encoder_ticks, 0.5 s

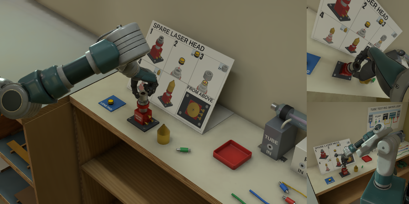R joints -35 125 7 111 61 -49 103, 513 -405 135, 0 1 -100, 72 -69 -1, 30, tips 17 25 124, 24 69 125, 6 69 125, -10 41 65, -21 39 59. Torso joints 729. Base. Camera -966 -790 1222, 78 18 -59, 24 -97 1
1644,3471,2129,3310,2744,1492,3225,30,17,25,124,24,69,125,6,69,125,-10,41,65,-21,39,59,729,0,0,2048

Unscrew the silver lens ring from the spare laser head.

1734,3474,1967,3275,2827,1843,2776,12,19,63,109,21,47,118,6,51,118,-10,40,59,-20,40,55,730,0,0,2048
